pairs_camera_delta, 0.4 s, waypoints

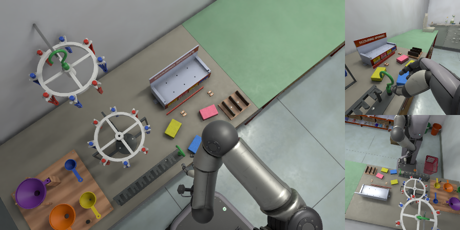R 58 170 972, -55 -32 77, 69 -69 20, 19, tips 13 18 105, 13 61 106, 6 37 62, -8 34 55. Base. Camera 1092, 0 -29 -96

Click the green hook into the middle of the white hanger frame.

position x=+8 y=+5 z=+43 rotation rx=+0.1 ry=+0.7 rz=+2.9 grip=+1 thumb thumb_x=+0 thumb_y=+0 thumb_z=+0 index index_x=+0 index_y=+0 index_z=+0 middle middle_x=+0 middle_y=+0 middle_z=+0 ring ring_x=+0 ring_y=+0 ring_z=+0
